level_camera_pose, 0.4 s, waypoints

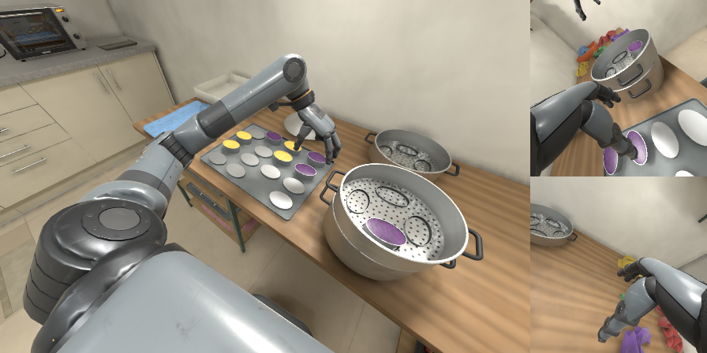R 556 192 9, 1 100 0, 82 -1 58, 96, tips 17 -13 122, 29 106 123, 6 107 125, -18 107 121. L 143 351 402, 2 100 -2, -85 3 52, 89, tips 17 6 124, 28 -99 125, 6 -99 125, -13 -40 67. Base. Camera 501, 0 76 66, 100 0 0
R639548252501600500582499558096t500500500i500500500m500500500r500500500 L536588351502600498415503552089t500500500i500500500m500500500r500500500 B500500500

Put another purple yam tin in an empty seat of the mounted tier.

L536608359502600499414502552089r500500501
